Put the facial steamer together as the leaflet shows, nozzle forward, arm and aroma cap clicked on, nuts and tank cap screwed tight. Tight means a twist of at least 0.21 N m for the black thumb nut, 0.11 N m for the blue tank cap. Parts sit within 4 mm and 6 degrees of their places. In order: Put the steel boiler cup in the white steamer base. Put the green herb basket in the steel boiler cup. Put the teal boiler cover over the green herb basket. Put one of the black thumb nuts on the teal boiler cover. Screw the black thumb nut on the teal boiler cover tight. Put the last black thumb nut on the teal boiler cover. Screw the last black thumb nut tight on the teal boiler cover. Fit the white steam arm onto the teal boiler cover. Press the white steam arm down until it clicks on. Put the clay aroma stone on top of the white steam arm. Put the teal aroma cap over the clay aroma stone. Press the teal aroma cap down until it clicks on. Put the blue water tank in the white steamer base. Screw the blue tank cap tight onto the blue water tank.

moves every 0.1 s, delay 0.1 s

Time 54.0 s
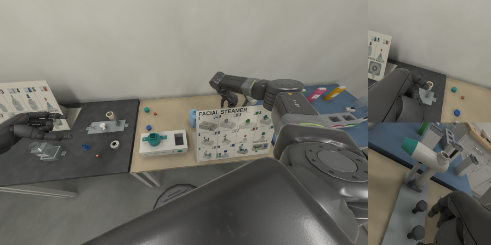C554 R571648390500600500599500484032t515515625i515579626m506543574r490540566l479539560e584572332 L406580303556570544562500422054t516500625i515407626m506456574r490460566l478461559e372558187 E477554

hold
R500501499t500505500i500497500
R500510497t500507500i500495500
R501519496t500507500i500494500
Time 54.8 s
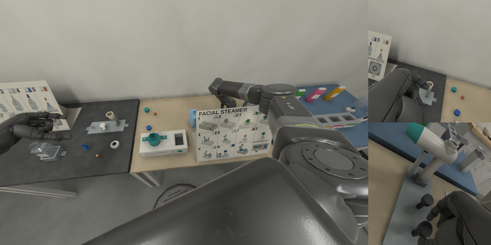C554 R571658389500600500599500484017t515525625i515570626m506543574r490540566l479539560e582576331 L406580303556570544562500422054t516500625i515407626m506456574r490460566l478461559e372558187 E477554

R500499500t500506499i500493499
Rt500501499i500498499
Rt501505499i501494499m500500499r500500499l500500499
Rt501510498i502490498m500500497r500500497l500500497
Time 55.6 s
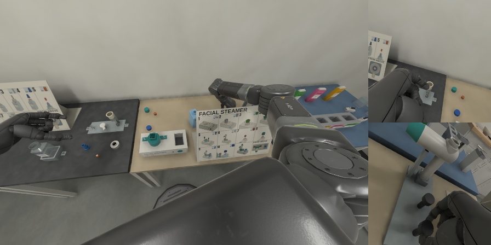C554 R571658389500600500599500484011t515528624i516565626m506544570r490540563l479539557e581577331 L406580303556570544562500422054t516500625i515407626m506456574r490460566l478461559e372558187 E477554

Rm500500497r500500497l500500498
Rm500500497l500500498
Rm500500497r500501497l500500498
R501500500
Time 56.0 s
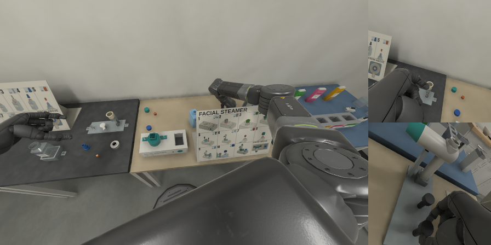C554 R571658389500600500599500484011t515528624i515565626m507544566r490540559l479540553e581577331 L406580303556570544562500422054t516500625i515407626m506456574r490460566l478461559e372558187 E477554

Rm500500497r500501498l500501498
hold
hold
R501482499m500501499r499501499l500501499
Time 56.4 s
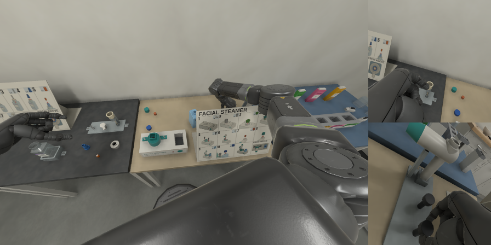C554 R571658389500600500599500484011t515528624i515565626m507544563r490541557l478541552e581577331 L406580303556570544562500422054t516500625i515407626m506456574r490460566l478461559e372558187 E477554

R499464499500498500500
R493453497500488500500e523474497
R485454492500478500500e525475494
R480457489500471500500e525476492
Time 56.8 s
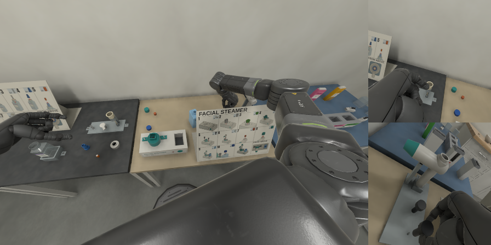C554 R569644388500600500600500495012t515528624i515565626m507545562r490542556l478542551e587571330 L406580303556570544562500422054t516500625i515407626m506456574r490460566l478461559e372557187 E477554

R477459489500469500500
R475462489500468500500
R473464489500468500500r500501499
R471469487499468500500
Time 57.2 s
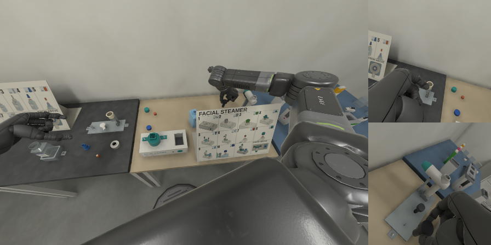C554 R560628384500600501593500538012t515528624i515565626m507545562r490542556l478542551e596562327 L406580303556570544562500422054t516500625i515407626m506456574r490460566l478461559e372558187 E477554

R468473485499467500500
R464477483500468500500
R459482482500468500500e502490500
R454488480500468500500
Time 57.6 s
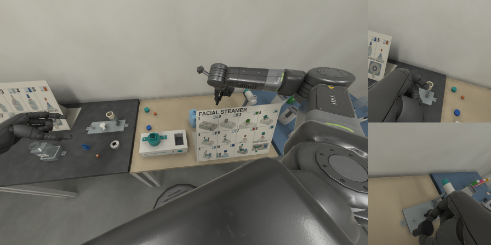C554 R546617377500600501566499575012t515528624i515565626m507545562r490543556l478542551e600558325 L406580303556570544562500422054t516500625i515407626m506456574r490460566l478461559e372558187 E477554

R451493479500468501500
R448497476499467501500
R448499476499468500500
R447499476500468500500e483502511
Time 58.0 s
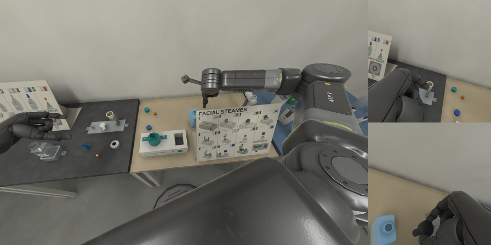C554 R523615367501600500520500598012t515528624i515565626m507545562r490543556l478542551e596557328 L406580303556570544562500422054t516500625i515407626m506456574r490460566l478461559e372557187 E477554

R446499476500468501500e480500512
R446500476500468501500e477499513
R446500476499468501500
R447499476499468500500
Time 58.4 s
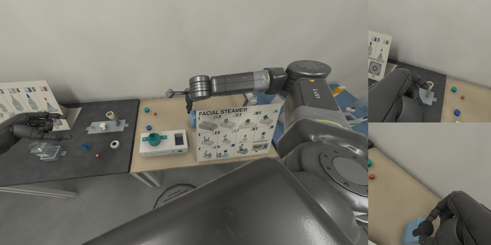C554 R504615358500600500480500598012t515528624i515565626m507545562r490543556l478542551e589557332 L406580303556570544562500422054t516500625i515407626m506456574r490460566l478461559e373557187 E477554

R447499476500468501500
R447500476500468501500e470499512
R449501477500468501500
R453502479500468500500
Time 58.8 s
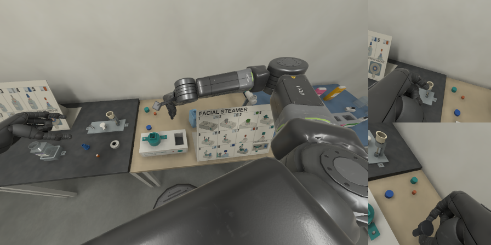C554 R482615347500600500439500579012t515528624i515565626m507545562r490543556l478542551e578557337 L407580303556570544562500422054t516500625i515407626m506456574r490460566l478461559e373557187 E477554

R457505480500468500500
R462507482499468501500
R466509484499468501500e475500504
R470511487500468501500e476499503
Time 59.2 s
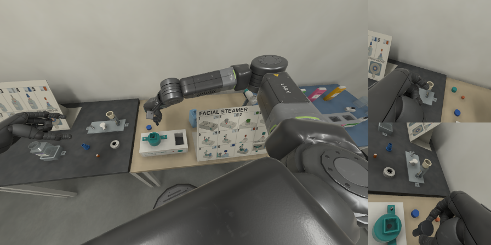C554 R463618338501600500408501538012t515528624i515565626m507545562r490543556l478542551e563558341 L407580303556570544562500422054t516500625i515407626m506456574r490460566l478461559e373557187 E477554

R473513488500468501500e475499503
R476516489500468501500
R478517490500468500500
R479517490500468500500 L501497500500500500500
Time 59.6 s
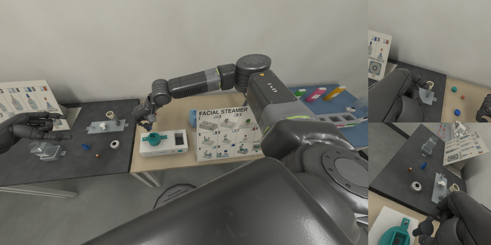C554 R453623334501600500400501500012t515528624i515565626m507545562r490543556l478542551e555558341 L407580303556570544562500422054t516500625i515407626m506456574r490460566l478461559e373558187 E477554

R481520491500470501500
R488522494500480501500
R495522497500490500500
R500515498
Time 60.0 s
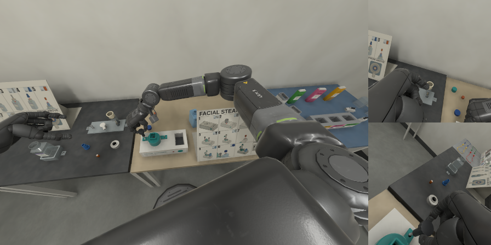C554 R447632331501600500406501466012t515528624i515565626m507545562r490543556l478542551e545565340 L407580303556570544562500422054t516500625i515407626m506456574r490460566l478461559e373558187 E477554

hold
hold
hold
hold
hold
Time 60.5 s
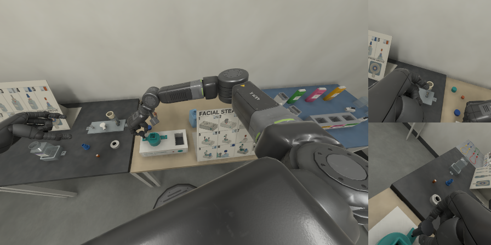C554 R446635330501600500406501465012t515528624i515565626m507545562r490543556l478542551e543568339 L407580303556570544562500422054t516500625i515407626m506456574r490460566l478461559e373558187 E477554

hold
R502499501
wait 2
L502499500
hold
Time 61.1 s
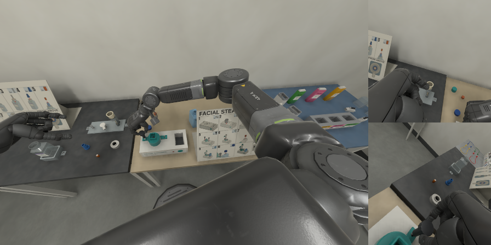C554 R447635331501600500406501465012t515528624i515565626m507545562r490543556l478542551e543568339 L407580303556570544562500422054t516500625i515407626m506456574r490460566l478461559e373558187 E477554

hold
R501499500500500502500
R501500500499500503500
R501501501499500503500
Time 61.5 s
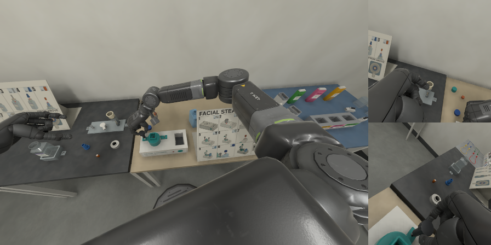C554 R446635331500600500406500465012t515528624i515565626m507545562r490543556l478542551e544568339 L407580303556570544562500422054t516500625i515407626m506456574r490460566l478461559e373558187 E477554

R500502501499500502500
R500505500
R501509499499500501500
R501510499
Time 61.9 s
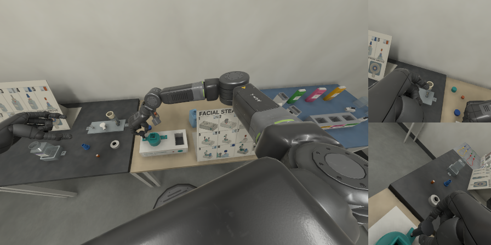C554 R446636331497600498406497465012t515528624i515565626m507545562r490543556l478542551e544571339 L407580303556570544562500422054t516500625i515407626m506456574r490460566l478461559e373558187 E477554

R501508500
R501504500
hold
Rt500511497i502487496
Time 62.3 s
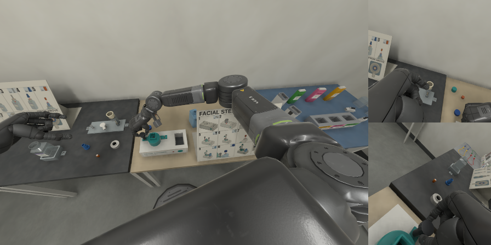C554 R446640331497600498406496465012t515528624i515565626m507545562r490543556l478542551e544573338 L407580303556570544562500422054t516500625i515407626m506456574r490460566l478461559e373558187 E477554

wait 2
R502500500500508500500t501516495i503482494
R502500500500517500500t501518495i503481494
R502500500500524500500t502518495
R502500499500528500500i503480493e506496501
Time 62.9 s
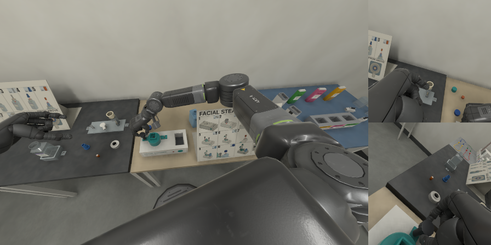C554 R446640331497600498403496475011t514529624i515565625m507545562r490543556l478542551e545571338 L407580303556570544562500422054t516500625i515407626m506456574r490460566l478461559e373558187 E477554

R502500499500531500500
R502500499500534500500
R502501499500539500500
R502500499500546500500
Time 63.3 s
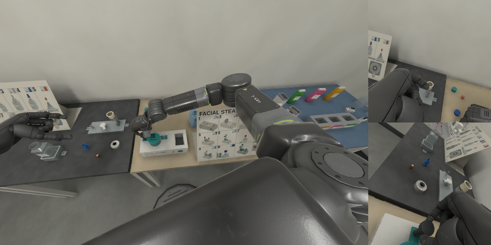C554 R446640331496600500401497517011t513529624i515565625m507545562r490543556l478542551e548573338 L407581303556570544562500422054t516500625i515407626m506456574r490460566l478461559e373558187 E477554

R502500499500553500500
R502500500501556500500e467530483
R502500499501557500500
R502500499500556500500e453521478
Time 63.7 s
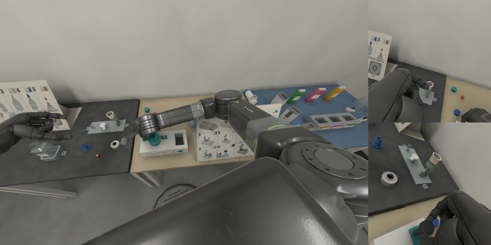C554 R446640331497600502435496576011t514529624i515565625m507545562r490543556l478542551e541586333 L407580303556570544562500422054t516500625i515407626m506456574r490460566l478461559e373558187 E477554

R502500499500556499500
R502500499500557499500
R502500498500546499500e458506477 L502499500
R503500498500525499500
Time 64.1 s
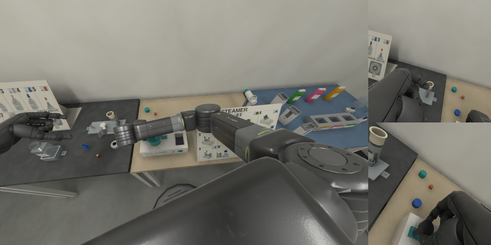C554 R446640331499600504509496600011t514529624i515565625m507545562r490543556l478542551e522594322 L407580303556570544562500422054t516500625i515407626m506456574r490460566l478461559e373558188 E477554

hold
hold
R502500500498497500500t501514496i502484495
R501501500496494500500t500506499i501494499
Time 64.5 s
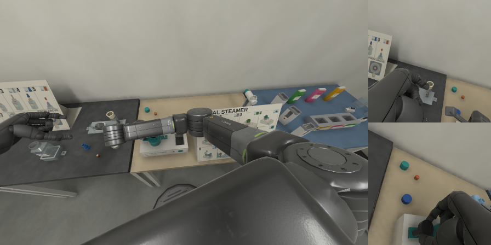C554 R447640331500600504531496595011t515529624i515565625m507545562r490543556l478542551e517594319 L407580303556570544562500422054t516500625i515407626m506456574r490460566l478461559e373558187 E477554

R501501500497485500500t499500500i500501500
R501501500498474500500t499499500i500501500
R501501500499461500500t499498500i500501500e531490520
R501500500499451500500t499498500i500501500
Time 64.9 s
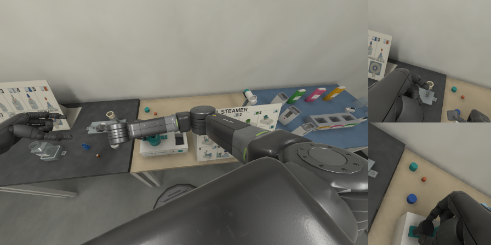C554 R446641331500600501512499599014t515527625i515567626m507545562r490543556l478542551e521593322 L407580303556570544562500422054t516500625i515407626m506456574r490460566l478461559e373558188 E477554

R501499500500447500500t500497500i501502500e542481524
R502499499500447500500
R501498499499446501500i500501500m500500501r500500501l500500501
R501498499499447501500m500499506r500499504l500498504e531476515
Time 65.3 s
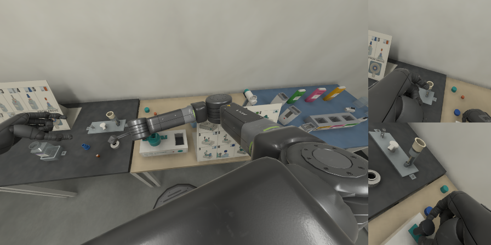C554 R446641331501600501437500578018t515524625i515570626m507545562r490543556l478542551e540585333 L407580303556570544562500422054t516500625i515407626m506456574r490460566l478461559e373558187 E477554

R501498500499449501500r500499503l500499503
R501499500499450501500m500499505e510464514
R501499500499456501500m500500502r500500502l501500502
R501497501500462501500
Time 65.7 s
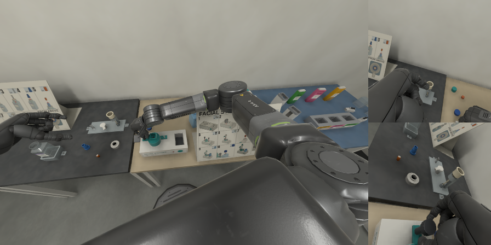C554 R446642330501600500403501526018t515524625i515570626m507543568r490542559l478541554e546576337 L407581303556570544562500422054t516500625i515407626m506456574r490460566l478461559e373557187 E477554

R500498501500466501500m500500501r500500502
R500498501500467501500r500499501l500499501
R500498501500465500500m500500502r500499503l500500502
R501498499499461500500m500500502r500499503l500500502
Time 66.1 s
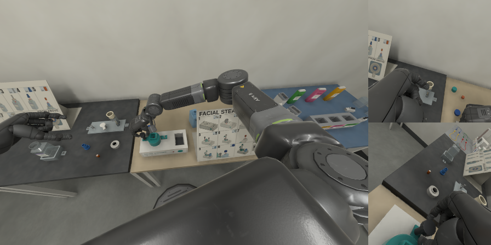C554 R446641331500600501403501476018t515524625i515570626m507543570r490541561l478540556e543569339 L407580303556570544562500422054t516500625i515407626m506456574r490460566l478461559e373557187 E477554

R501499498499457500500m500500502r500499503
R501499499500452501500m500500502r500500502l500500501
R501499500500449501500m500500502
R501499499500447500500m499500502r500500501
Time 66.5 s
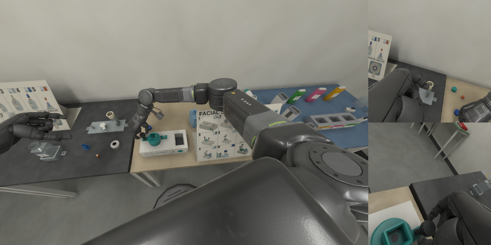C554 R446641331500600500432501426018t515524625i515570626m507543572r490540565l478540558e533575335 L407580303556570544562500422054t516500625i515407626m506456574r490460566l478461559e373557187 E477554

R501499499500454500500l501499501
R501498499500473500500m500501501
hold
hold
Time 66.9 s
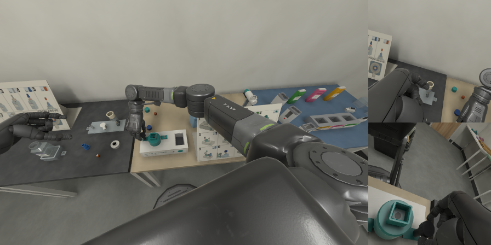C554 R446641330500600499485499401018t515524625i515570626m506543574r490540566l479539559e516575328 L407581303556570544562500422054t516500625i515407626m506456574r490460566l478461559e374558187 E477554

hold
hold
hold
hold
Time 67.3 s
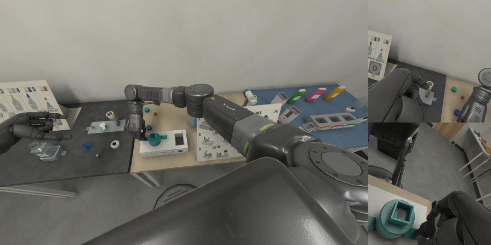C554 R446641331500600500486500401018t515524625i515570626m507544574r490540566l479539559e515575328 L407580303556570544562500422054t516500625i515407626m506456574r490460566l478461559e373558187 E477554

hold
R501499500
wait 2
R501499499
Rt500502500i500497500
R501499499500501500500t500506500i500493500
R501499499500504500500
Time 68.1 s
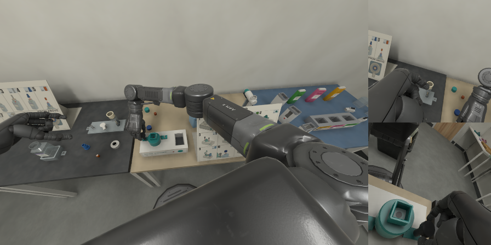C554 R446641331500600500486500401017t515524625i515570626m507544574r490540566l479539559e515575328 L407580303556570544562500422054t516500625i515407626m506456574r490460566l478461559e373558187 E477554

R501499499500513500500t500501500i501493500e515499507
R501499499501523500500t500506498i501493498
R502499500501537500500t501514496i502487496m500500497r500501498l500500498
R502500500500549501500t503521494i503482493r500500497e552502516
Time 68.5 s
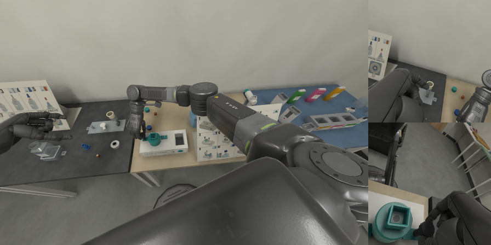C554 R446641330501600500469500405013t514526625i516564626m507544574r490540566l479539559e521575331 L407580303556570544562500422054t516500625i515407626m506456574r490460566l478461559e373558187 E477554

R502499500500552501500m500500497r500500497l501500497
R502499500500548501500m500500497r500500497
R502499500500542501500i502481493m500500497r500500497l501501498
R502499499500538501500t505518495m500500497r500500497l501501498e517482508
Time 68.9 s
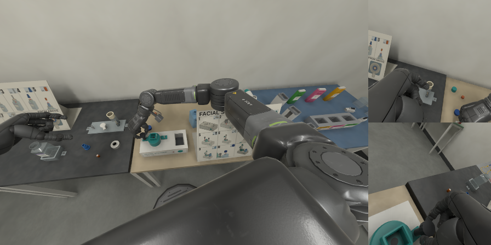C554 R446641331500600500413501451011t513528624i516564626m507544570r490540562l479539556e541574337 L407581303556570544562500422054t516500625i515407626m506456574r490460566l478461559e373558187 E477554

R502499499500535500500e511486505
R502499499500533500500m500500497r500501497l500500498
R502499499500533500500
R502499499500537500500t506518495m500500497r500501497l500500498
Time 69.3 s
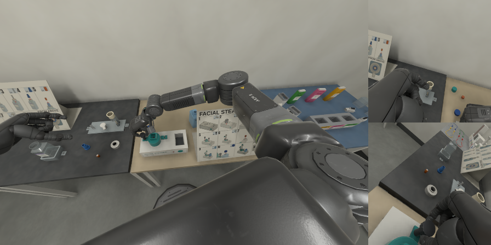C554 R446641331500600500400500498011t513528624i515565626m507544566r490541559l479540553e545570339 L407581303556570544562500422054t516500625i515407626m506456574r490460566l478461559e373558187 E477554

R502499499501542500500
R502499499501547500500m500501498r499501498l500501499
R501499499501552500500
R501499499501557500500e466527485
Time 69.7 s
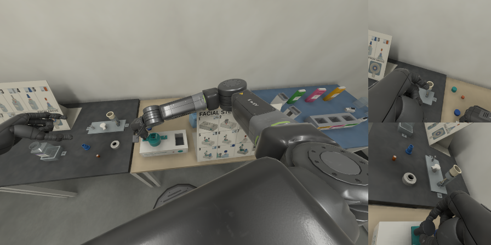C554 R446641331500600500412500547011t515529624i515566626m507544564r490541557l479540552e545578336 L407581303556570544562500422054t516500625i515407626m506456574r490460566l478461559e373557187 E477554

R501498499501558499500
R501498499501559499500
R501498499501559499500e450519473
R501498499501558499500e450512472
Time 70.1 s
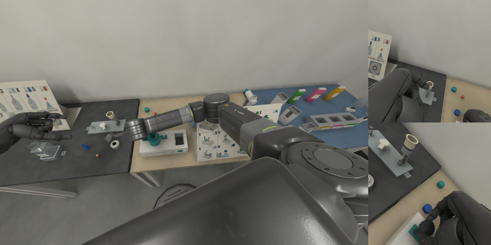C554 R446641331499600500482500598011t516529624i515565626m507545563r490542556l478541551e526590326 L407580303556570544562500422054t516500625i515407626m506456574r490460566l478461559e373557187 E477554

R501499498500559499500e450496477
R501498498500551499500e456486484
R501498499501530499500
hold
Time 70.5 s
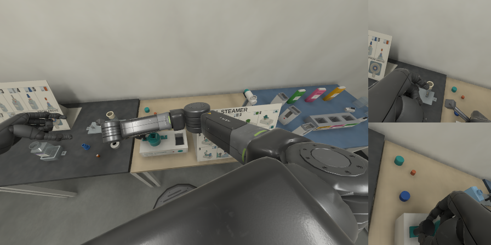C554 R446641331499600500548501588011t517529624i515565626m507545563r490542556l478541551e512588320 L407580303556570544562500422054t516500625i515407626m506456574r490460566l478461559e373558187 E477554

hold
Rt502517495r500501500l500501499
R501498499
hold
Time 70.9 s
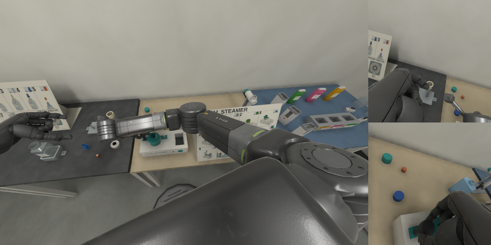C554 R446641331500600500555500583011t517529624i515565626m507545563r490542556l478542551e510588319 L407580303556570544562500422054t516500625i515407626m506456574r490460566l478461559e373558187 E477554

hold
R501497499
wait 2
R501497499500498500500t500515496i502483495e500494503
R501497499500494500500t500506498i501493498e502490507
R501497499500485500500t500499500i501500500e508487512
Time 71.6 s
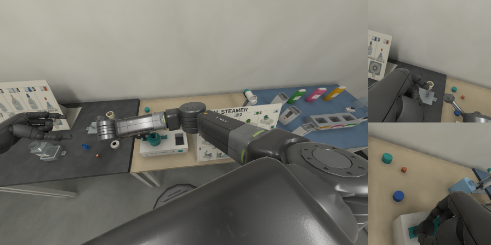C554 R446641331500600500555500584011t517529624i515565626m507545563r490543556l478542551e510587320 L407580303556570544562500422054t516500625i515407626m506456574r490460566l478461559e373558187 E477554

R502497499500474500500t500499500i500501500
R502497499500461500500t500498500i500501500
R502499500499452500500t500498500i500501500
R501499500499448500500t500497500i501502500
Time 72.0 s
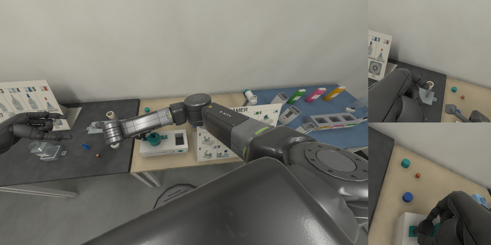C554 R446640331500600501523499597015t517527624i515569626m507545563r490543556l478542551e517582326 L407580303556570544562500422054t516500625i515407626m506456574r490460566l478461559e373558187 E477554

R501499500500446500500t500497500i501502499
R501499499500447501500i500501499e540482518
R502500500499446500500m500499503r500499502l500499501
R501499500499447500500t499500500m500499506r500499504l501497503e531476513
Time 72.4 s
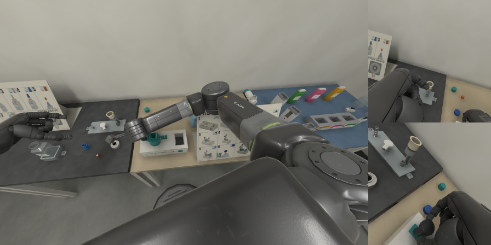C554 R446641330500600500443500582019t517524624i515571625m507545563r490543556l478542551e536574336 L407581303556570544562500422054t516500625i515407626m506456574r490460566l478461559e373558187 E477554

R501499500499447501500t499500500i500499500
R501499500499452501500r500500503l501499502e514469509
R501499501499458501500l500500501
R501499501500465501500m500500501r500499502l500500501
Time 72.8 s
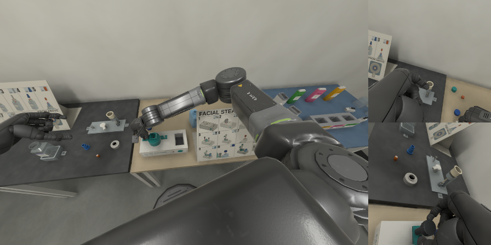C554 R446641330501600500405501531018t516524624i515570625m507544569r490542560l479539554e542566339 L407580303556570544562500422054t516500625i515407626m506456574r490460566l478461559e373557187 E477554

R500498502500470501500l500500501
R500498502500474500500m500500501l500500501
R500498502500474500500t499500500m500500502r500500502l501500502e500514498
R501500499500472500500m500499503l501499502
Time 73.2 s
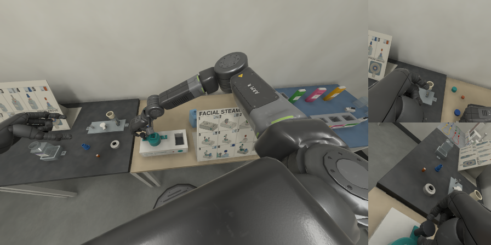C554 R446640331500600501401500487018t516524624i515570625m507544570r490541562l478539555e539557340 L407580303556570544562500422054t516500625i515407626m506456574r490460566l478461559e373557187 E477554

R502500500500465500500m499499503r500500502l501499502e496538493
R502499500500458500500m499500502r500500502l500500502
R501499499499451500500m500501502r500500502
R500498499500448501500
